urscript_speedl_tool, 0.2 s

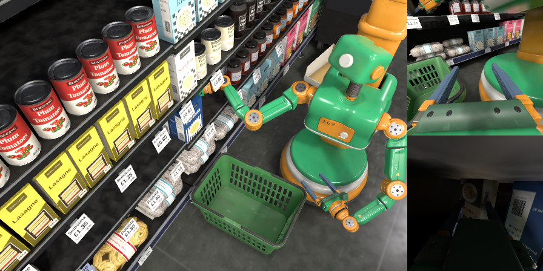R -180 980 1041, -99 15 0, 0 -1 -100, 50. L 405 1220 727, -42 7 91, 91 4 42, 80. Camera 1501, -3 78 63, 100 4 0

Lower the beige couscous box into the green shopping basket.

speedl(in_tool([-0.004, -0.084, 0.034, 0.03, 0.00, 0.01]), a=5) # right
rq_move(96) # right
speedl(in_tool([0.000, 0.000, 0.000, 0.00, 0.00, 0.00]), a=5) # left
rq_move(0) # left
